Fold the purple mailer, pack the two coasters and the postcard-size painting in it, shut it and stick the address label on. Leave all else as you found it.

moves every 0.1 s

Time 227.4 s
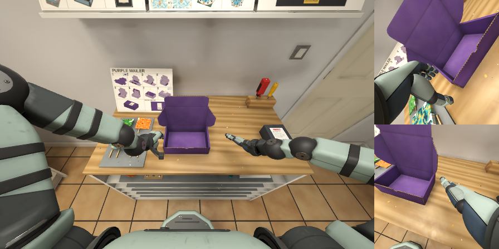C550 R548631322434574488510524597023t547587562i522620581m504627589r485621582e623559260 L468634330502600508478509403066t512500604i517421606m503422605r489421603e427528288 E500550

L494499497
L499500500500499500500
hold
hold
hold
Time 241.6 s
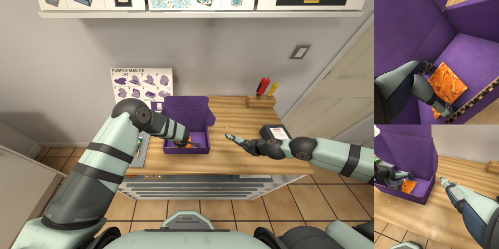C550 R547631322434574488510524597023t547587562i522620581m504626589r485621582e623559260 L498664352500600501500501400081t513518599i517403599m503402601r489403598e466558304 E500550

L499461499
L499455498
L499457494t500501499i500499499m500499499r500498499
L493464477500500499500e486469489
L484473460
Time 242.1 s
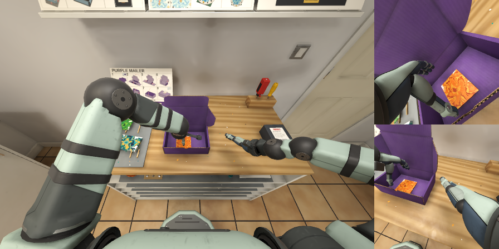C550 R547631322434574488510524597023t547587562i522620581m504626589r485621582e623559260 L497643348500600502500502400081t513519598i517403599m503402600r489401597e461540299 E500550

L468481460500500498500i500499500
L455487471500500498500
L446494484500500498500
L442499493499500498500
L440500497499500498500
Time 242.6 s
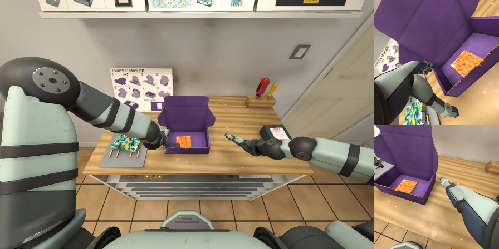C550 R547631322434574488510524597023t547587562i522620581m504626589r485621582e623559260 L473637336503600502501502400081t513519598i517402599m503401600r489401597e439530293 E500550

L441500498500500498500
L441500497500500498500
L442500497500500498500
L442500499500501498500e441514467
L443501503500501498500
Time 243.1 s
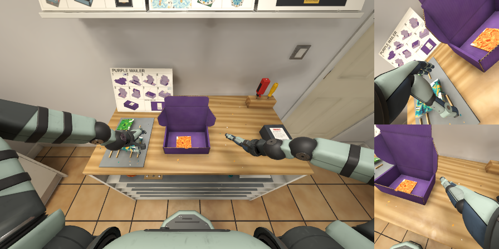C550 R548631322434574488510524597023t547587562i522620581m504626589r485621582e624559260 L442637335507600502501502400081t513519598i517402599m503401600r489401597e406534279 E500550

L446504514500500498500
L451506527
L460509538500500499500
L469511545
L472512549501500499500
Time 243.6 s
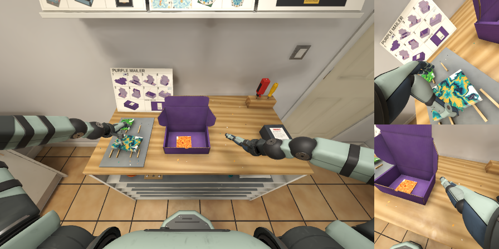C550 R548631322434574488510524597023t547587562i522620581m504626589r485621582e624559260 L417642351510599501500501400081t513519598i517402599m503401600r489401597e398543278 E500550

L473511550501500498500
L472510549
L473510547501500499500
L478509540
L482507533501499499500
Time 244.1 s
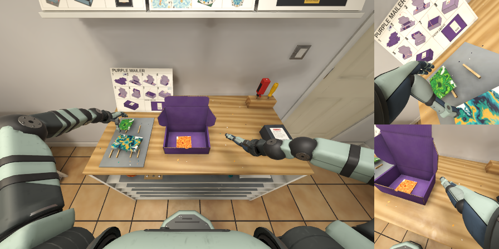C550 R548631322434574488510524597023t547587562i522620581m504626589r485621582e624559260 L403648377513599501500501400081t513519598i517402599m503401600r489401597e405561292 E500550

L485505529
L489503521
L495501509501500500500
hold
hold
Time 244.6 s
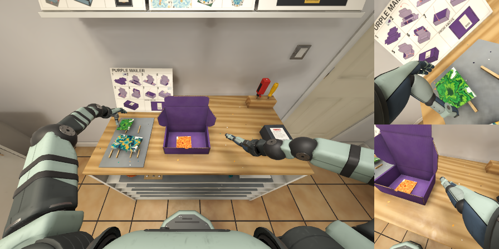C550 R548631322434574488510524597023t547587562i522620581m504626589r485621582e624559260 L399650386515599502500502400081t513519598i517402599m503401600r489401597e410575297 E500550

hold
hold
hold
L501499498
hold
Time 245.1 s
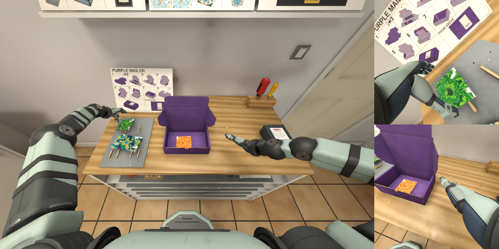C550 R548631322434574488510524597023t547587562i522620581m504626589r485621582e624559260 L399650386514599502500502400081t513519598i517402599m503401600r489401597e409575297 E500550

hold
L501499498
hold
L501501498500501500500
L502514496500505499500
L502526494500509498500
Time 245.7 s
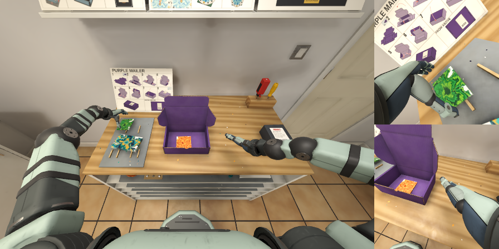C550 R548631322434574488510524597023t547587562i522620581m504626589r485621582e624559260 L399655385516599501495502400081t513519598i517402599m503401600r489401597e410578297 E500550

L501523495500507499500
L500515497
L501509498
L502508497
L501504497
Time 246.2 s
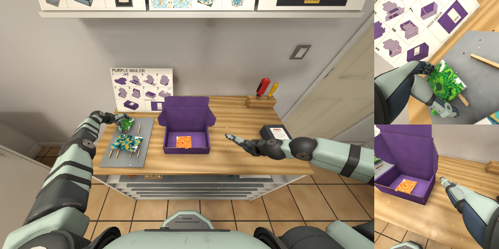C550 R548631322434574488510524597023t547587562i522620581m504626589r485621582e624559260 L400662385516599500491502400081t513519598i517402599m503401600r489401597e414593297 E500550

hold
hold
Lt500500501i500502501m500501501r500502501
Lt500496502i500506503m500504503r500506503
Lt500496502
Lt500497502i500504503m500505503r500505503
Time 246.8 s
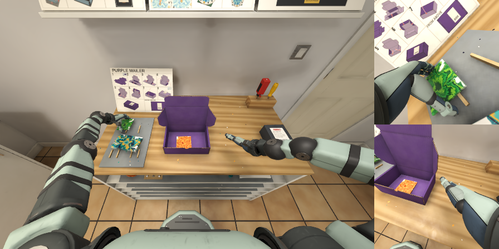C550 R548631322434574488510524597023t547587562i522620581m504626589r485621582e624559260 L400663385516599500491502400081t513517600i517406601m503404602r489405599e414594296 E500550

Lt500498501i500503502m500505503r500504502
Lt500499501i500505503m500505503r500504502
Lt500498502i500502501m500505502r500504501
Lt500496502m500506500r500504501
Lt500494503m500506500r500505501
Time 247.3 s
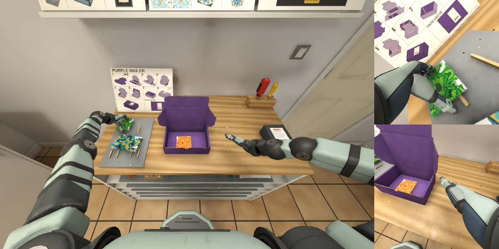C550 R548631322434574488510524597023t547587562i522620581m504626589r485621582e624559260 L400663385516599501491502400081t513514602i517409603m503411605r489411602e414594296 E500550

Lt500497501i500501500m501500500r500501500
Lt500491503i500505502m500501501r500502501
Lt499485504i500508503m500504501r500503501
Lt499480504i500511503m500507501r501504501
Lt499481504
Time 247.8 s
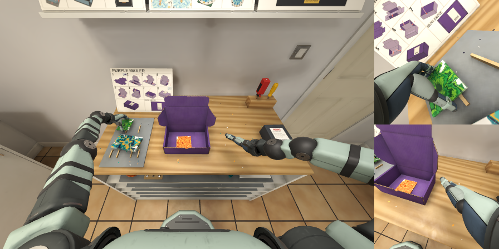C550 R548631322434574488510524597023t547587562i522620581m504626589r485621582e624559260 L399662385516599500491502400081t513511603i517410604m503411605r489411602e414594297 E500550

hold
Lm500507501r500504501
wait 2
L501497498
L501494498
L501491498
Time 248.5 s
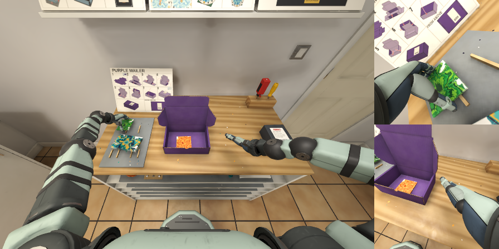C550 R548631322434574488510524597023t547587562i522620581m504626589r485621582e624559260 L400662385516599500491501400081t513511603i518411604m503412606r489412602e414592296 E500550

L501487498
L501475497
L501461497
L500455497
L501458497
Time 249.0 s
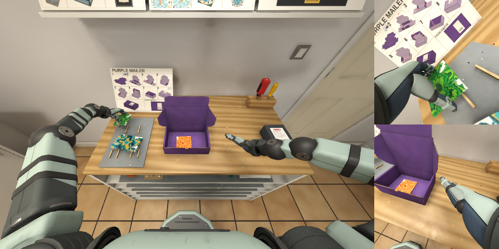C550 R548631322434574488510524597023t547587562i522620581m504626589r485621582e624559260 L400647385516599501491502400081t513511603i518411604m503412606r489412602e408573296 E500550

L501474498
hold
hold
L500499499
L502498496
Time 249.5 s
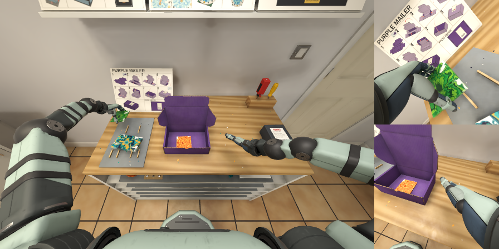C550 R548631322434574488510524597023t547587562i522620581m504626589r485621582e624559260 L400641384516599500491502400081t513511603i518411604m503412606r489412602e408568295 E500550

L508497485
L514497473500499501500
L518496466
L521496460500499502500
L525496454500498503500
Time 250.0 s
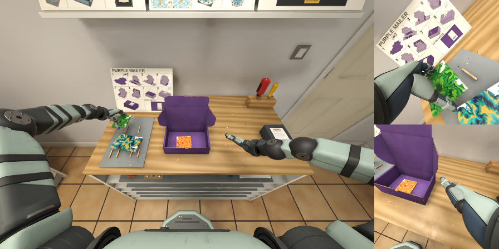C550 R548631322434574488510524597023t547587562i522620581m504626589r485621582e624559260 L407640371514599501492502400081t513511603i518411604m503412606r489412602e404551288 E500550

L527496451500498503500
L527497451499499502500
L526497451499499502500
L527497452499499502500
L530497455499499502500
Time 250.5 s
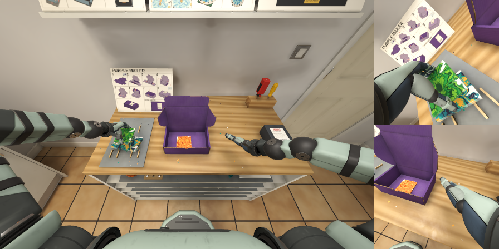C550 R548631322434574488510524597023t547587562i522620581m504626589r485621582e624559260 L421638345508600501496502400081t513511603i518411604m503412606r489412602e402536276 E500550

L535497462500498503500
L543497475500498503500e522487510
L550498489499499503500e536490523
L554500497499499503500
L555500500500498503500
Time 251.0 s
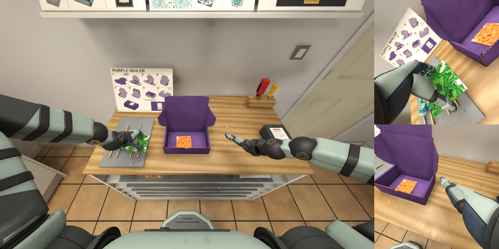C550 R548631322434574488510524597023t547587562i522620581m504626589r485621582e624559260 L445637334503600502499502400081t513511603i518411604m503412606r489412602e417529283 E500550

L554499500500498502500
L553498499500498502500t499483504i499508503m501507501r501504501
L552498499
L553499500
L552499501500500500500
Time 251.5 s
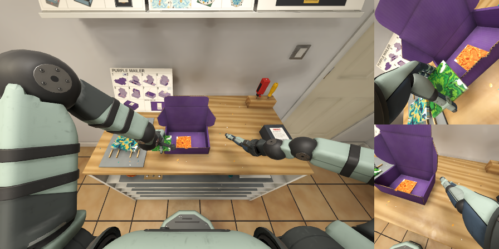C550 R548631322434574488510524597023t547587562i522620581m504626589r485621582e623559260 L474638335500600502501502400081t513512603i517411604m503412606r490412602e449527292 E500550

L551499504
L545504514
L537509526
L524518534
L513528535
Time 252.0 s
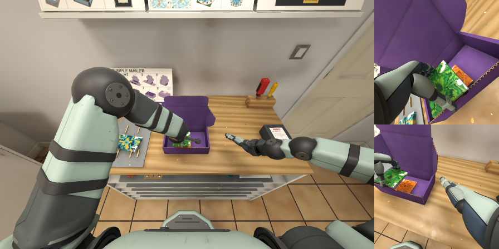C550 R547631322434574488510524597023t547587562i522620581m504626589r485621582e623559261 L495641343500600501501501400081t513512603i517411604m504412606r490412602e466536296 E500550

L505539524e503545522
L500544510e497545520
L498534501e498534513
L498519499
L498511498
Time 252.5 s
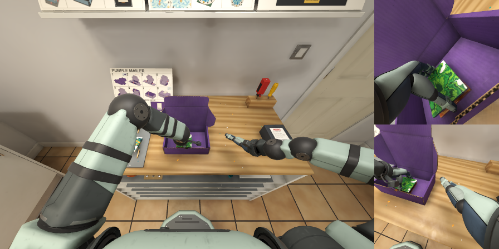C550 R547631322434574488510524597023t547587562i522620581m504626589r485621582e623559260 L498661352500600501501501400081t513512603i517411604m504412606r490412602e467555303 E500550

L498509499
L499506499
L499501499
hold
hold
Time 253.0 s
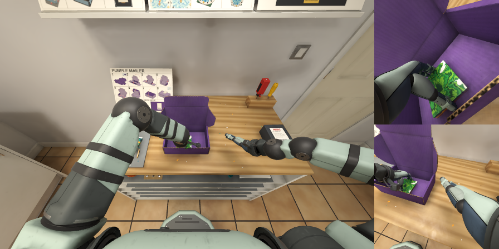C550 R547631322434574488510524597023t547587562i522620581m504626589r485621582e623559260 L498663352500600502501502400081t513512603i517411604m504412606r490412602e467557304 E500550

hold
hold
L498499499
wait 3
L499500499t499491502i500504501m500503500r500502500
Lt500501500i500501500m500501500r500500501
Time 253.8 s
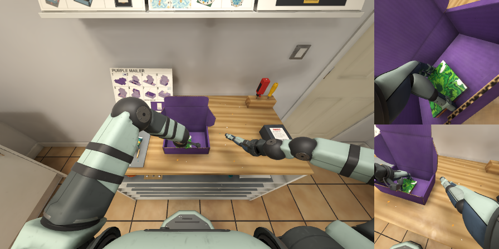C550 R547631322434574488510524597023t547587562i522620581m504626589r485621582e623559260 L498663352500600502501502400081t513512603i517411604m504412606r490412602e467557304 E500550

Li500499500m500499500r500499500
L499499499m500499500r500499500
Lt500499500i500498499m500498499r500499500
Lt500501500r500498499
Lt500505497i500495497m500495497r500495497
Lt500507496i500493496m500493496r500492496
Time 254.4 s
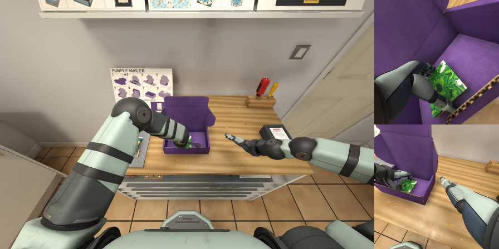C550 R547631322434574488510524597023t547587562i522620581m504626589r485621582e623559260 L498663352500600502501502400081t513516601i517408603m504409604r489409601e467557304 E500550

Lt500504497i500495497
Lt500501499m500496498r500496498
hold
Lt500499500
hold
hold
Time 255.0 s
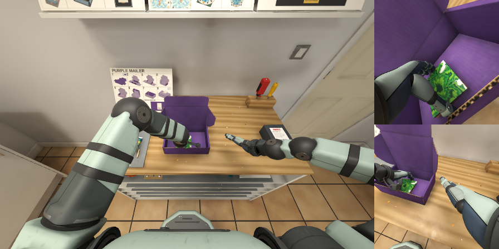C550 R547631322434574488510524597023t547587562i522620581m504626589r485621582e623559260 L498663352500600502501502400081t513519599i517403600m503403601r489402598e467557304 E500550

L499481499
L499463499
L499456499
L498459495t500502499i500498499m500498499r500498499
L492465479500501500500t499505497i500494496m500494496r500495496
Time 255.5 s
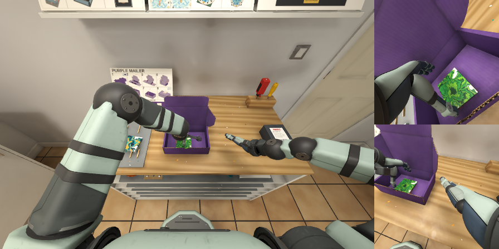C550 R547631322434574488510524597023t547587562i522620581m504626589r485621582e623559260 L497647351500600502501502400081t513519599i517403600m503402601r489402598e464543300 E500550

L482472464500502500500t498506496i500494496m500494496r500494496
L467481465500503500500t497504497
L455488475500503500500t501502498
L447494487499503500500r500499499
L444499495499504500500
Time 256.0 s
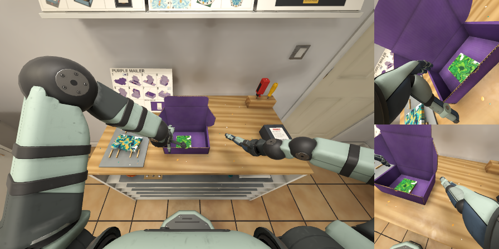C550 R547631322434574488510524597023t547587562i522620581m504626589r485621582e623559261 L482638338500600502496502400081t512524595i518397596m503397597r489396594e448529294 E500550

L443501497500504500500
L444500497500503499500e439503487
L443499497500503499500e438506481
L443501498500503500500e444508478
L445505502500503500500e452512479
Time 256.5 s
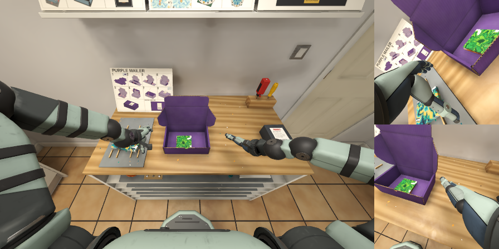C550 R548631322434574488510524597023t547587562i522620581m504626589r485621582e624559260 L448638337500600502490502401081t513525595i518397596m503396597r489396593e416531285 E500550

L446508508500503500500e458517482
L448513513500504500500
L450517516500504500500
L451520518500503501500
L454518518501502501500
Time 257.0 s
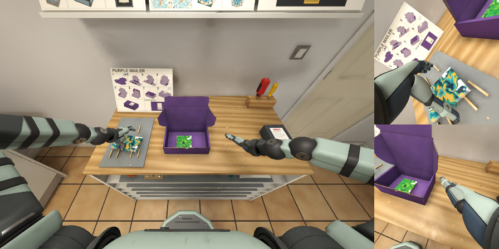C550 R548631322434574488510524597023t547587562i522620581m504626589r485621582e624559260 L420646344500600501483501401081t513525595i518397596m503396597r489396593e399542279 E500550

L472511510
L490503502500501500500
hold
L502498499
hold
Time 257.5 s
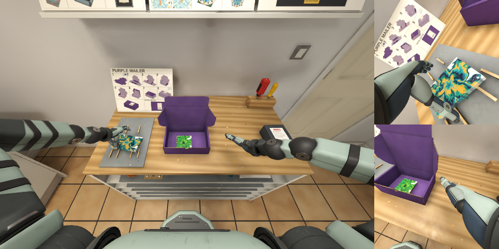C550 R548631322434574488510524597023t547587562i522620581m504626589r485621582e624559260 L413648347500600501482501402081t513525595i517397596m503396597r489396593e397545279 E500550

hold
L501500500
L502500500
hold
hold
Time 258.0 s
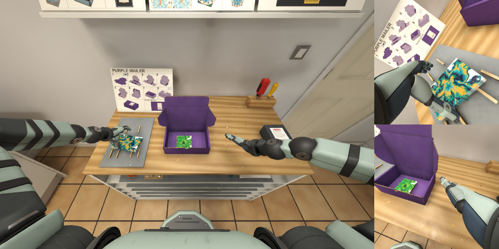C550 R548631322434574488510524597023t547587562i522620581m504626589r485621582e624559260 L413649347500600501482501402081t513525595i517397596m503396597r489396593e398545280 E500550

hold
L502515502493499501500
L504529505486499503500
L504526504489500502500
L502515501
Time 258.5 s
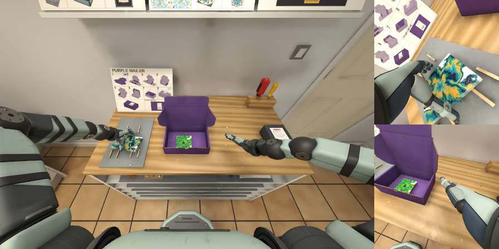C550 R548631322434574488510524597023t547587562i522620581m504626589r485621582e623559260 L415658348498599487482487402081t513525595i517397596m503396597r489396593e404550287 E500550

L499509498
L499507497
L499505498
hold
hold
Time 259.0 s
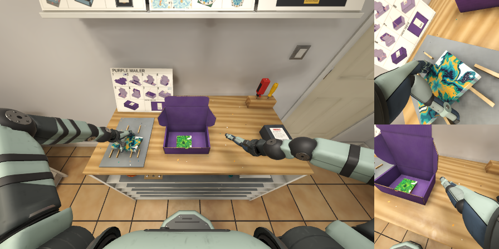C550 R548631322434574488510524597023t547587562i522620581m504626589r485621582e624559260 L415661349498599488482488402081t513525595i517397596m503396597r489396593e404553289 E500550

Li500502501m500502501r500502501
Lt500496503i500505504m500505504r500505504
hold
Li500505503m500505503r500505503
L500499499t500498501i500505503m500506503r500506503
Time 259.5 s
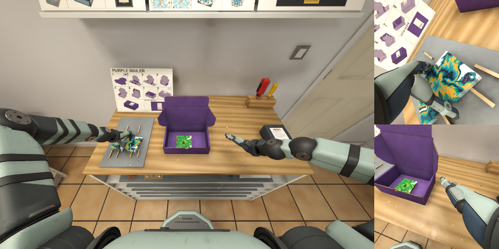C550 R548631322434574488510524597023t547587562i522620581m504626589r485621582e624559260 L415661349498599488482488402081t513521598i517402599m503402601r489401597e404553289 E500550

Lt500498501i500502501m500506503r500506503
Lt500497502m500505503r500504503
Lt500497502m500505503r500504503
Lt500497502m500499500r500504502
Lt500499500i500503501m500501500r500505502
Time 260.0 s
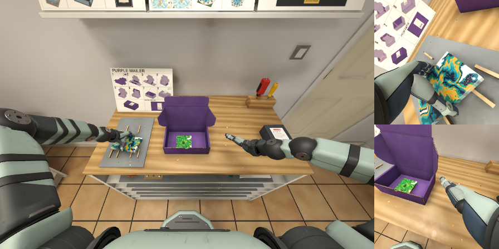C550 R548631322434574488510524597023t547587562i522620581m504626589r485621582e624559260 L415661349498599488482488402081t513518600i517404600m503406604r489407601e404553289 E500550

Lt500493502i500506503m500504500r500502501
Lt500487504i500509504m500506501r500503501
Lt500485504i500509503m500506501r500504501
Lt500485504i500511503m500508502r500505501
Lt499484504
Li500511504
Lr501504501
hold
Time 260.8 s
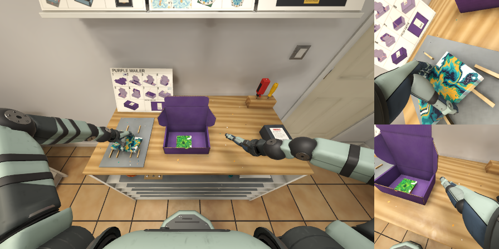C550 R548631322434574488510524597023t547587562i522620581m504626589r485621582e624559260 L415661349498599488482488402081t513516601i517406602m503408604r489408601e404553289 E500550

hold
L500497499
L500495499
L500493500
L500489499
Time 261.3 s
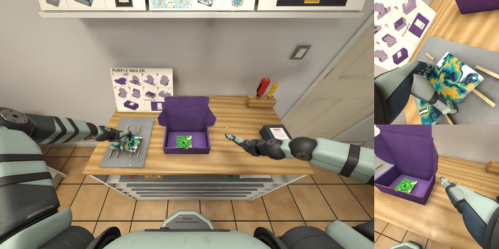C550 R548631322434574488510524597023t547587562i522620581m504626589r485621582e624559260 L415660348498599488482488402081t514515601i518406602m503407604r490408601e404551288 E500550

L501476499
L501463499t498486503
L501456499
L500459499
L500475499e500487490
